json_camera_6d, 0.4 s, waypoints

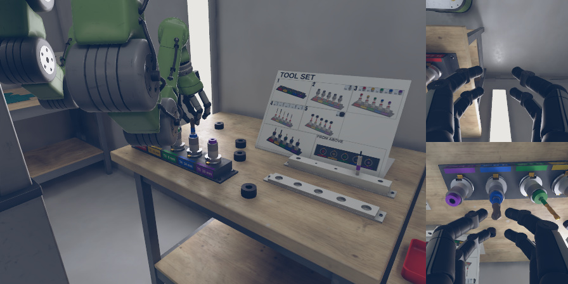R -55 -79 889, 21 81 55, -75 -23 62, 24, tips 18 -21 146, 18 20 147, -18 19 146, -18 -19 146. L -429 -153 1114, 13 87 47, -74 -23 63, 42, tips 18 29 146, 18 -29 146, -18 -29 147, -18 29 147. Base. Camera 425, -4 -92 -38
{"right": {"position": [-0.055, -0.079, 0.889], "rotation": [-0.632, 0.537, -0.559, -0.747, -0.229, 0.624], "gripper": 0.024, "thumb": [0.018, -0.021, 0.146], "index": [0.018, 0.020, 0.147], "middle": [-0.018, 0.019, 0.146], "ring": [-0.018, -0.019, 0.146]}, "left": {"position": [-0.429, -0.153, 1.114], "rotation": [-0.655, 0.430, -0.621, -0.745, -0.229, 0.627], "gripper": 0.042, "thumb": [0.018, 0.029, 0.146], "index": [0.018, -0.029, 0.146], "middle": [-0.018, -0.029, 0.147], "ring": [-0.018, 0.029, 0.147]}, "base": [0.000, 0.000, 0.000]}

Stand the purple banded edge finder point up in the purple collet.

{"right": {"position": [-0.021, -0.111, 0.862], "rotation": [-0.632, 0.535, -0.560, -0.747, -0.230, 0.623], "gripper": 0.016, "thumb": [0.018, -0.019, 0.146], "index": [0.018, 0.017, 0.147], "middle": [-0.018, 0.018, 0.147], "ring": [-0.018, -0.018, 0.147]}, "left": {"position": [-0.429, -0.153, 1.114], "rotation": [-0.655, 0.430, -0.621, -0.745, -0.230, 0.627], "gripper": 0.042, "thumb": [0.018, 0.029, 0.146], "index": [0.018, -0.029, 0.146], "middle": [-0.018, -0.029, 0.147], "ring": [-0.018, 0.029, 0.147]}, "base": [0.000, 0.000, 0.000]}
